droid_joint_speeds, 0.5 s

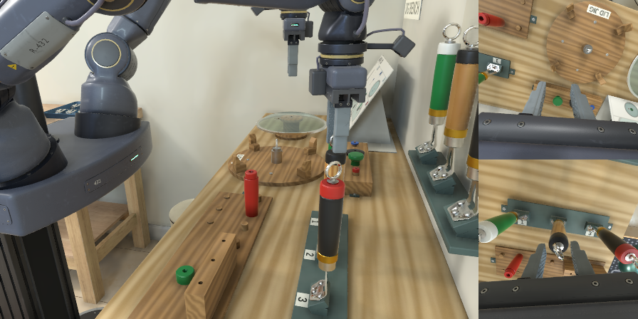R joints -8 63 27 46 -43 84 16, 631 -56 229, 1 0 -100, 26 -97 0, 37. L joints 21 28 27 81 -34 77 -156, 510 291 291, 0 0 -100, -19 98 0, 37. Torso joints 578. Base. Camera 637 -640 421, -26 89 -37, 96 27 -3

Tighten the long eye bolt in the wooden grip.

[0.07, 0.05, 0.21, -0.03, -0.16, 0.08, -2.05, 0.67, 0.00, 0.00, 0.00, 0.00, 0.00, 0.00, 0.00, 0.67, 0.000, 0.000, 0.000, 0.000]
